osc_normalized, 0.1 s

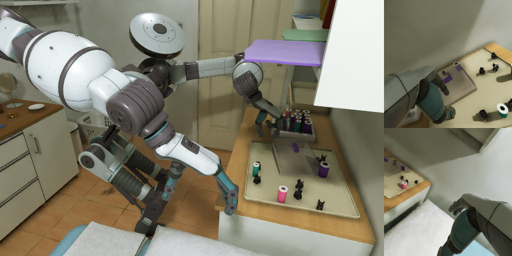R 472 -685 291, 0 0 -100, 100 0 0, 119, tips 21 -14 152, 30 130 154, 6 130 155. L 677 -68 151, 1 0 -100, -99 -11 -1, 20, tips 21 -29 153, 23 -86 155, 9 -54 92. Base. Camera 551 -1133 701, -18 87 -45, 98 20 0

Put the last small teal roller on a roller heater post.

[0.000, 0.000, 0.000, 0.000, 0.000, 0.000, -1.00, 0.000, 0.000, 0.000, 0.000, 0.000, 0.000, 0.000, 0.000, 0.000, -0.045, -0.142, -0.012, 0.005, -0.008, -0.036, 0.66, 0.000, 0.000, 0.000, 0.000, 0.000, 0.000, 0.000, 0.000, 0.000, 0.000, 0.000, 0.000]
